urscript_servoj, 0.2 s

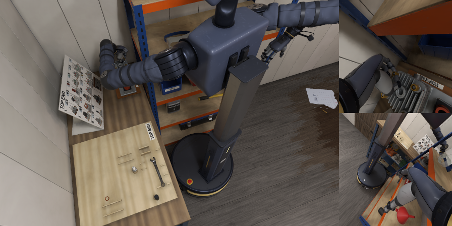R joints 72 143 -118 115 124 -70 -132, 18 -467 242, 0 0 -100, 13 99 0, 96, tips 15 -12 123, 21 106 124, 4 106 125, -13 107 122, -28 104 102. L joints 52 37 -60 66 82 -51 -37, 636 209 170, 1 0 -100, -62 79 0, 2, tips 19 -34 106, 18 -58 108, 6 -45 63, -10 -42 57, -22 -41 51. Torso joints 931. Base. Camera -420 559 1135, 47 -30 -83, -58 -81 -4
servoj([1.2551, 2.4943, -2.0533, 2.0133, 2.1583, -1.2191, -2.3017]) # right
rq_move(0) # right
set_thumb([0.015, -0.012, 0.123]) # right
set_index([0.021, 0.106, 0.124]) # right
set_middle([0.004, 0.106, 0.125]) # right
set_ring([-0.013, 0.107, 0.122]) # right
set_little([-0.028, 0.104, 0.102]) # right
servoj([0.9145, 0.6380, -1.0448, 1.1599, 1.4307, -0.8937, -0.6416]) # left
rq_move(249) # left
set_thumb([0.019, -0.034, 0.106]) # left
set_index([0.018, -0.058, 0.108]) # left
set_middle([0.006, -0.045, 0.063]) # left
set_ring([-0.010, -0.042, 0.057]) # left
set_little([-0.022, -0.041, 0.051]) # left
set_torso([0.931])
set_base([0.000, 0.000, 0.0000])

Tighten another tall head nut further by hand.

servoj([0.9237, 0.6145, -1.0304, 1.1042, 1.4978, -0.9436, -0.7933]) # left
rq_move(255) # left
set_thumb([0.020, -0.056, 0.092]) # left
set_index([0.023, -0.036, 0.092]) # left
set_middle([0.006, -0.045, 0.062]) # left
set_ring([-0.011, -0.043, 0.056]) # left
set_little([-0.021, -0.041, 0.052]) # left
